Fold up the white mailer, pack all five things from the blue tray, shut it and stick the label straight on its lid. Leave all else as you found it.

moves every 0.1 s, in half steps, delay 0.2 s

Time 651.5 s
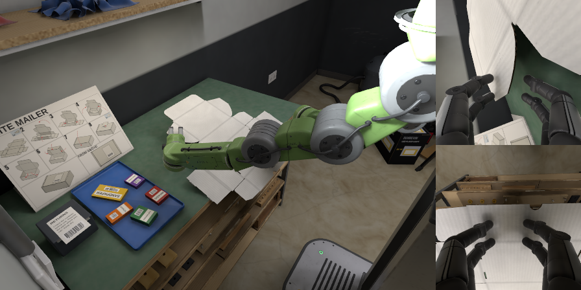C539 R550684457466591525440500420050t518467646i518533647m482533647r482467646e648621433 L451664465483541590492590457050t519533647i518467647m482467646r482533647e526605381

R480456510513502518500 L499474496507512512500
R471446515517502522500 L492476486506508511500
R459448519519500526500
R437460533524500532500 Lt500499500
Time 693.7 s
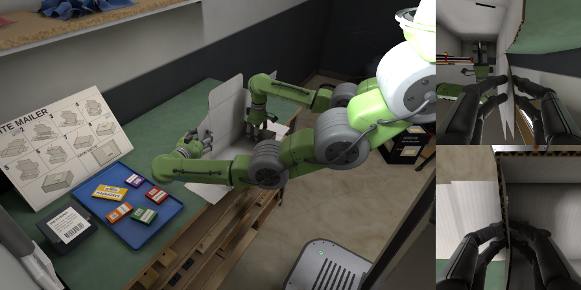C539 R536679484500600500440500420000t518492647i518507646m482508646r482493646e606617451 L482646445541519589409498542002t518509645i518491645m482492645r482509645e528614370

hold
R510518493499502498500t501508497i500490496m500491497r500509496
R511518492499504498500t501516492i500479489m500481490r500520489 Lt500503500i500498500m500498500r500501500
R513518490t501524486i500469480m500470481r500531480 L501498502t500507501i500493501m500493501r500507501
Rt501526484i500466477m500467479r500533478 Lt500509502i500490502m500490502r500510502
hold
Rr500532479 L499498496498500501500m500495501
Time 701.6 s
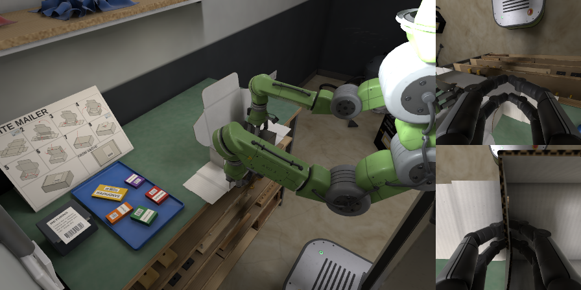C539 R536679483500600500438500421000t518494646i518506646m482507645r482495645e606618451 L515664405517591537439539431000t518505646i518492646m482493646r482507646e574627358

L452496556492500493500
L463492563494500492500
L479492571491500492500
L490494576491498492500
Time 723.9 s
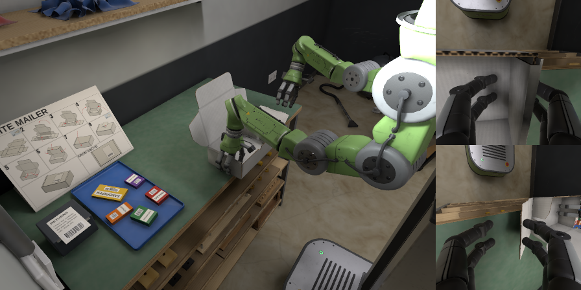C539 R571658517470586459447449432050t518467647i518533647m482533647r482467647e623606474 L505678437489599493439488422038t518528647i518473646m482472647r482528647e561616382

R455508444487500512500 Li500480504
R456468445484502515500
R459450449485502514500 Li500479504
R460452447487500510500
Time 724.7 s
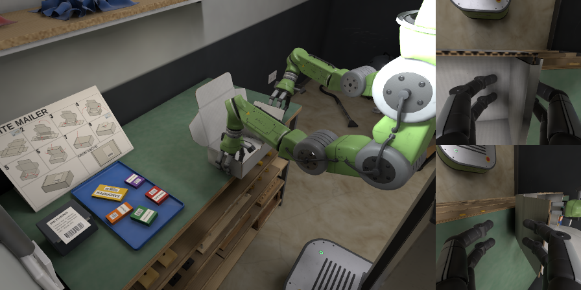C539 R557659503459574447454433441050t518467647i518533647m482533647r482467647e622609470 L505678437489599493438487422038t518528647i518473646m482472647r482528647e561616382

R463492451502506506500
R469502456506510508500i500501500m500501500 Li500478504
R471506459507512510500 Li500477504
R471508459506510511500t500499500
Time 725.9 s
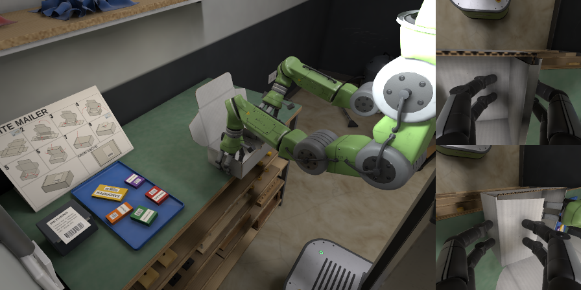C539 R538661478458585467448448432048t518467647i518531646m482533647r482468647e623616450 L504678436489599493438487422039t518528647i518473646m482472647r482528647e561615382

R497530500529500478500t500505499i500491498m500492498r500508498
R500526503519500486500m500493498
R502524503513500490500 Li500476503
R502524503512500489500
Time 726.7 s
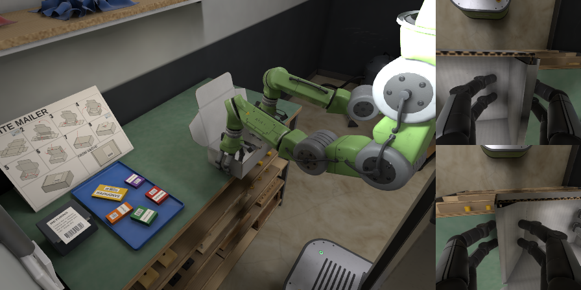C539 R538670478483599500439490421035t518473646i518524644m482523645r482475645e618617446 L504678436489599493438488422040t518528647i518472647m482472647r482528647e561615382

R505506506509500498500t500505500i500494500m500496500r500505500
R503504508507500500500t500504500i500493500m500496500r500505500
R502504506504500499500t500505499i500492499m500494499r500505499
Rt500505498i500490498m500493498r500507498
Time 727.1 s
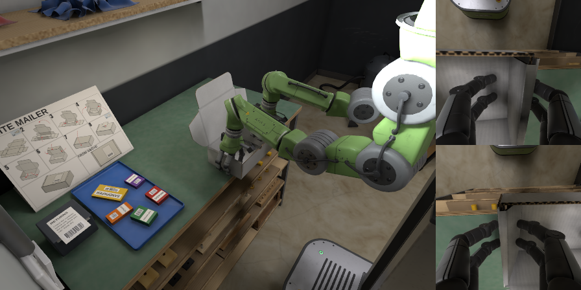C539 R539672479486599508439498421028t518478646i518521645m482520645r482480645e618619444 L504678436489599493438488422040t518528647i518472647m482472647r482528647e561615382

Rt500506499i500489498m500491498r500507498 Li500477502
Rt500505499i500488497m500491498r500508498
R502502506i500487496m500490497r500510497
Rt500505498i500486495m500489496r500511496
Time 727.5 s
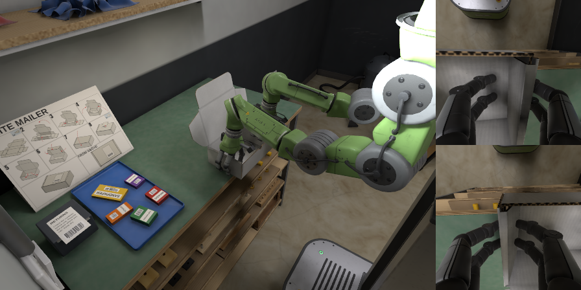C539 R539672479487599510439500421020t518483644i518519645m482517645r482483645e618619444 L504678436489599493439488422040t518528647i518471647m482472647r482528647e561615382

R502500506t500506498i500484495m500488496r500512496
R502498506i500484495m500487495r500513495 L504520499i500478503
R503498508t500507497i500483494m500486494r500515494
Rt500508497i500482493m500485494r500516493 Li500479503
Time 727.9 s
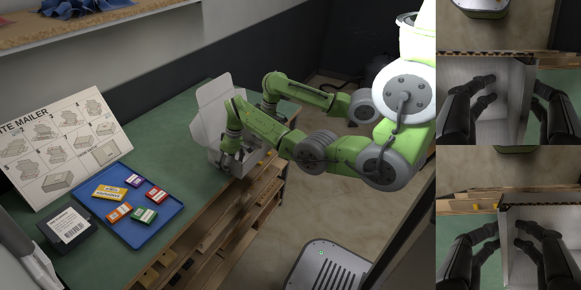C539 R539672479487599510439500421018t518484645i518518645m482516645r482484645e618619444 L504678436489599493439488422041t518528647i518471646m482472647r482528647e561615382

Rt500509496i500480492m500484493r500517492
R504500505t500510496i500479492m500483493r500518492
R504502505i500478491m500482492r500519492 Li500481504
R504504505t500511495i500477490m500480491r500520491
Rt500512495i500475489m500479490r500521490 Li500482504
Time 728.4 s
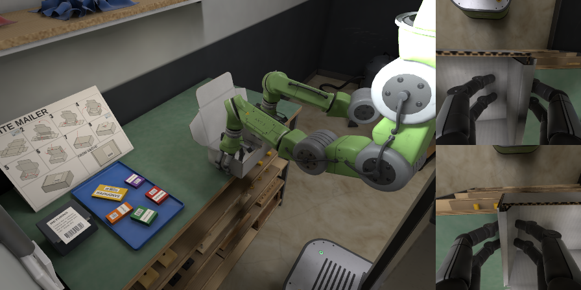C539 R540672480487599510439499421017t518485644i518518645m482516645r482485645e618619444 L504678436489599494439488422042t518528647i518469646m482472647r482528647e561615382

Rt500512494i500474488m500478489r500522489
Rt500513494i500473488m500477489r500523489 Li500483503
Rt500514493i500472487m500476488r500524488
R504502505t500515493i500471486m500475487r500526487 Li500484504
R502500506
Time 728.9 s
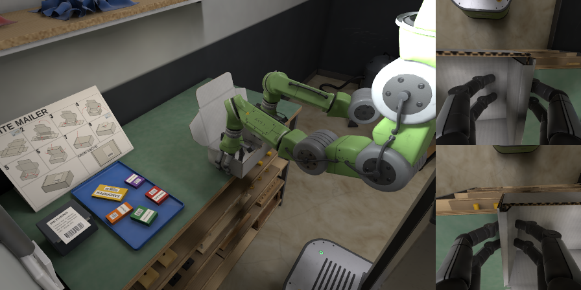C539 R540672480486599510439499421016t518485644i518517645m482515644r482485645e618619444 L504677436489599494439488422042t518528647i518470647m482472647r482528647e561615382

R501496504t500516492i500469484m500473486r500527485
R501494502t500517492i500469484m500472486r500528485 Li500485503
R498492501r500528484
R497492500t500517492i500478489m500478489r500529484
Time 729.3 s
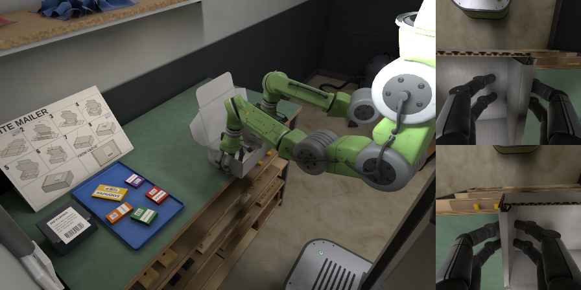C539 R540672480487599510439500421011t518487644i518514644m482513643r482486644e618619444 L504677437489599494439488422041t518528647i518470647m482472647r482528647e561615382

hold
R500498500 Li500484503
R501502502t500517491i500476487m500477487
hold
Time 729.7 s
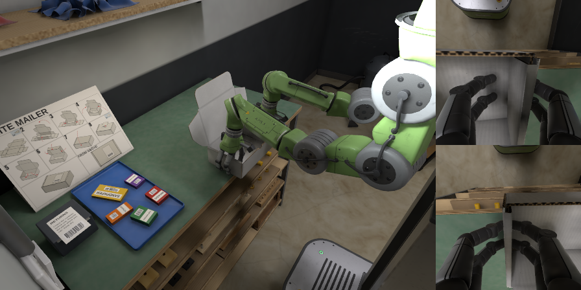C539 R540671481487599510439500421003t518490643i518509643m482509643r482489643e618619444 L504677437489599494439488422040t518528647i518472647m482472647r482528647e561615382

hold
hold
L501484492
L500448490
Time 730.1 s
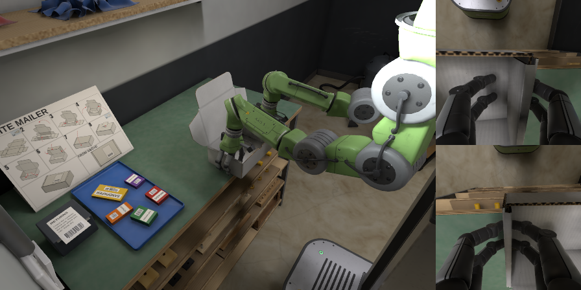C539 R540672481487599510439500421003t518490643i518509643m482509643r482490644e618619444 L504677437489599494439488422041t518528647i518471647m482472647r482528647e561615382

L498420494i500493501
Rt500512494i500484493m500484492r500521489 L502414496i500510498
Rt500510496i500486495m500486494r500519491 L503414498i500514497
R502500499t500510495r500519490 L502420506502500499500t500497500i500490497m500503500r500496500
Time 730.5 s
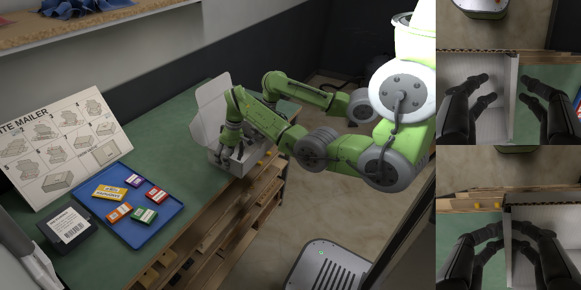C539 R539672481487599510439500421003t518490643i518509643m482509643r482490644e618619444 L504667436488599493439487422054t518528647i518458650m482472647r482528647e562612381

R486500511i500485494 L505446549518502487500t500494500i500490499m500505500r500494500
R468500524t500513493i500481491m500482491r500523487 L508474597533502475500i500495499m500505500
R459500531500498500500t500516492i500479489m500478489r500526485 L507488622541502469500t500494500i500504499m500505500r500494500
R459500531t500518490i500476487m500475486r500528483 L508490627543502467500t500495500m500505500r500494500
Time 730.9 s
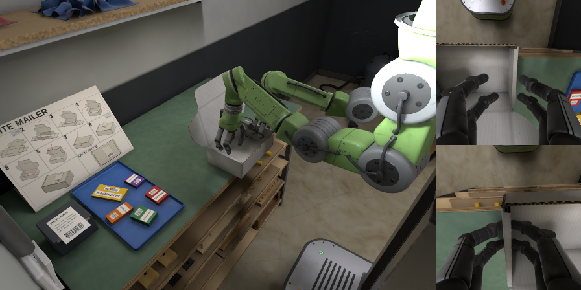C539 R538671482487599510439500421004t518489644i518509644m482510643r482490644e617618445 L505653442493600501438496422051t518524647i518457647m482475647r482524647e560606383

R460498530 L511490627545502466500t500495500i500505500m500505500r500494500
R465498527i500477487 L514488625547502467500t500495500i500505500m500505500r500494500
R479498516501498502500 L514488625549502468500t500495500i500505500m500505500r500494500
L516494624547502469500t500495500i500505500m500505500r500494500
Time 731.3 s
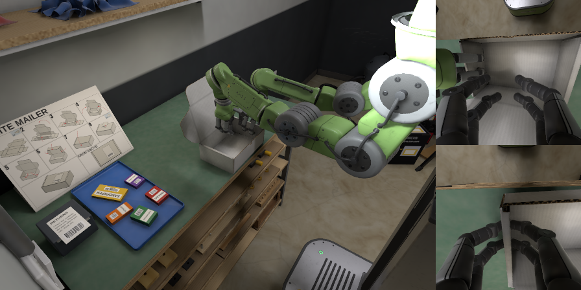C539 R529672489487599509440500420003t518489644i518509643m482509643r482490644e608615450 L507652469517594529441533427039t518517647i518462647m482481647r482517647e550601393

Rt500516492i500480490m500479489r500525486 L525512616537502477500t500495500i500505500m500506500r500494500
Rt500513493i500483492m500482491r500522488 L535530599525500483500t500495500i500505500m500506500r500494500
Rt500511494i500487494m500485493r500519490 L529526558t500495500i500505500m500506500r500494500
L514512522t500495500i500505500m500506500r500494500
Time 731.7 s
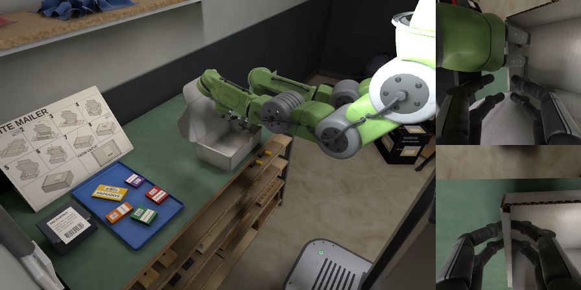C539 R527672490487599509440500420003t518489644i518509644m482509643r482490644e605614451 L512652495535578552449562441026t518511647i518469647m482487647r482510647e541597403

R503496498 L503514500504498502500t500495500i500505500m500506500
L501526494i500505500r500498499
L500532493i500505500m500504499
L497530492i500505500
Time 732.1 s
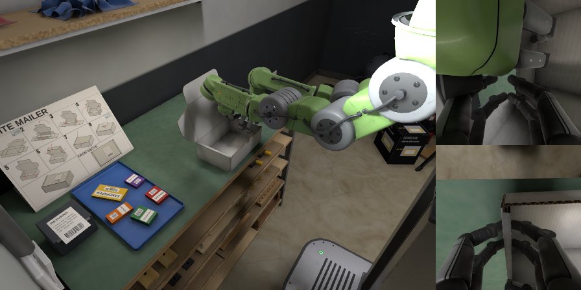C539 R527672491487599509440500420004t518489644i518509644m482510644r482490644e606614451 L514657500536575555451565443014t518505647i518474647m482492648r482506648e541596407

Rt500514493i500482492m500481491r500523487 L497532490i500505500
R500498500t500516492i500479489m500477488r500525485 L497538490i500505500
Rt501518490i500475486m500474485r500528482 L497542490i500505500
L499546488i500505500
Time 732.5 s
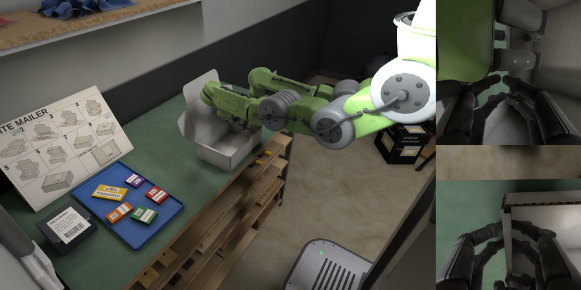C539 R527672490487599509440500420004t518490643i518510644m482510644r482490644e605614451 L513661499536575556450566444000t518495642i518480647m482488649r482499643e540598407

L502544489i500506500
Rt500513493i500481490m500480489r500521488 Li500507499
Rt500504498i500493497m500493497r500508497 Li500509499
Rt500499500i500501500m500501500r500499500 Li500510498
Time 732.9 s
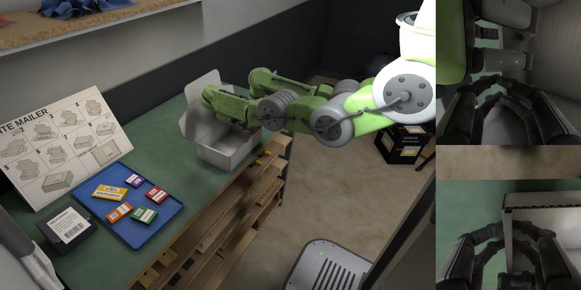C539 R527672490487599510440500420003t519490643i518510644m482510644r482491643e605614452 L512663499536574557451567444000t519488638i518480648m482483651r482491639e539598407

Rt500498500r500499500
Rt500498500i500501500m500501500r500498500 Li500511498
Rt500498500i500501500m500501500r500499500 Lt500511509i500509497m500514495r500511507
Lt500508507i500514495m500519492r500507505
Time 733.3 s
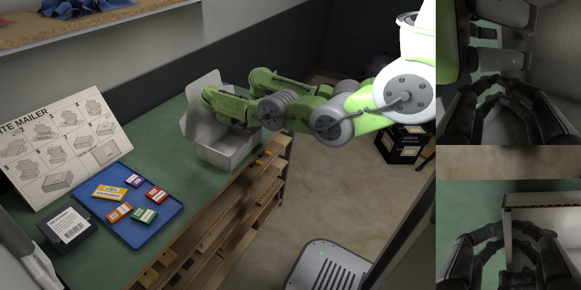C539 R527671490486599510440500420008t518488644i518512645m482512645r482488644e605614452 L512663498536574557451567444000t519488637i518480649m482483651r482491639e538598407

Lt500505505i500519492m500524489r500502502
Rt500501500 Lt500505505i500521492m500526489r500501502
hold
Li500521492
Rr500500499
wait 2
Rt500501499
hold
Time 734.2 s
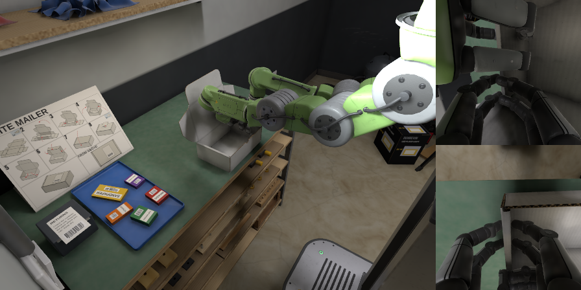C539 R527671490486599510440500420010t518487643i518513645m482513645r482487644e605614452 L512664498536574557450567445000t519487638i518479649m482483650r482491639e538598407

hold
Rt500501500
hold
R497504502t500502500
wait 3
R502502499t500497500i500505500m500505500r500495501
R505502496t500492502i500509501m500508501r500492502
R506502495t500489502i500509501m500509501r500491502
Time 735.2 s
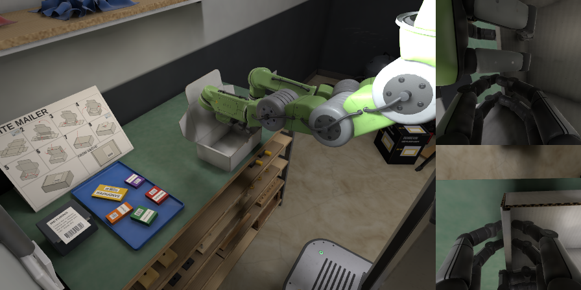C539 R527672490487599510440500420009t518488644i518513645m482513645r482487644e605614452 L512664498536574557450567445000t519487638i518479649m482483650r482491639e538598407

R506500495t500492502i500507501
Ri500504501m500504501r500496501
hold
Rt500499501
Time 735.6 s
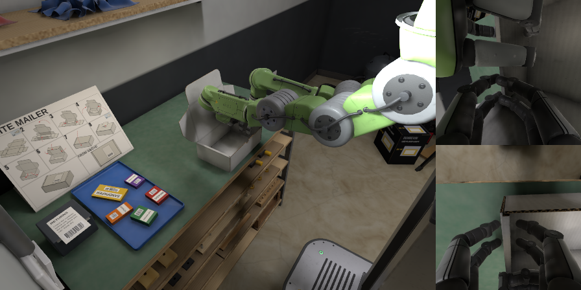C539 R528672489486599510440500420028t518478646i518521646m482521646r482479645e606615451 L512664498536574557450567445000t519487638i518479649m482483651r482491639e538598407

hold
hold
Rt500498500i500502500m500502500r500498500 L494488482t499509506i500518493m500522490r500506504
L482450463t499523509i500506496m500507495r500520507
L467434440494498505500t500534508i500491498m500489497r500531507
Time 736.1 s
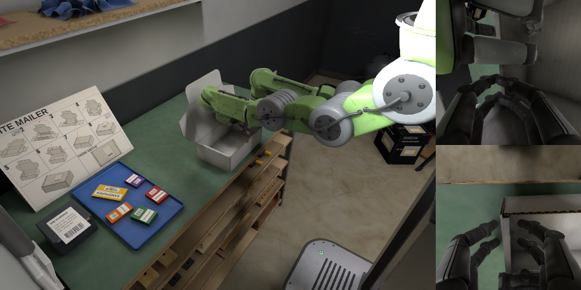C539 R528672489486599510440500420031t518476647i518523646m482523646r482477646e606615451 L512663498536574557450567444000t519487638i518480649m482483650r482491639e538598407

R502490496 L462442416492498509500t500536505i500483499m500478499r500531503
R502456496 L461458399490500510500t500523500r500524501
R497422500 L458470394488500511500t500497499i500507500m500505500r500498500
R494402502 L450486395484498515500t500494500i500507500m500506500r500496500
